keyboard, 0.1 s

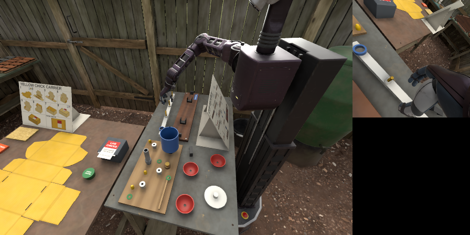R -76 634 912, 28 96 -2, -96 28 5, 46, tips 13 10 104, 20 69 105, 5 69 105, -8 34 56, -18 33 50. Base. Camera 758, -2 65 76, 100 3 0

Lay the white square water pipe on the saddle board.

> a1 f15 w5 e1
